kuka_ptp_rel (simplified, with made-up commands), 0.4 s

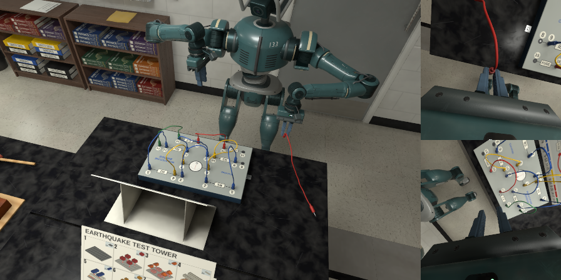R joints 113 52 -83 107 -65 102 -15, 401 -200 1170, 4 14 -99, 97 -25 0, 26. L joints 85 55 -88 127 -105 86 -107, 403 191 964, 22 -1 -98, 2 -100 1, 11. Torso joints 408. Base. Camera 1370 73 1883, -66 -16 -73, -25 97 2

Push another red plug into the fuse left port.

L: PTP_REL {A1 -4.29, A2 -6.37, A3 -2.25, A4 -0.09, A5 -13.81, A6 -13.65, A7 -16.10}
L: GRIP(0.4)
